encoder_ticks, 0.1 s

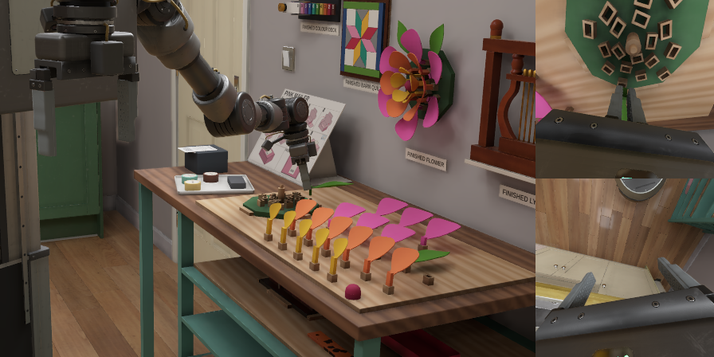R joints 124 36 -118 108 -75 24 159, 505 -278 1260, 0 0 -100, 0 100 0, 110. L joints 2 42 105 49 -14 -85 -55, 78 866 920, 20 12 -97, -53 85 0, 10. Torso joints 927. Base. Camera 1203 -893 1432, -57 79 -23, 81 59 2
3460,2453,709,3279,1193,2319,3857,110,2070,2523,3241,2611,1883,1080,1420,10,927,0,0,2048

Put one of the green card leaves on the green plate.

3460,2453,709,3279,1193,2319,3857,110,2073,2518,3242,2621,1881,1078,1419,9,927,0,0,2048
